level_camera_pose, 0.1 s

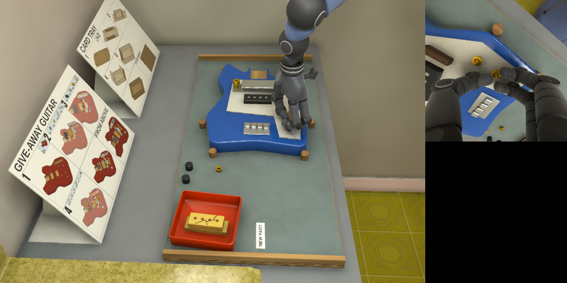R 179 850 1013, 1 100 0, 42 0 -91, 5, tips 0 -17 159, 15 15 161, -15 6 158. Base. Camera 911, -3 67 74, 100 5 0
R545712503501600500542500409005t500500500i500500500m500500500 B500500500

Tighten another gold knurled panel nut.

R545713504501600500523499403004t500499500i500501500
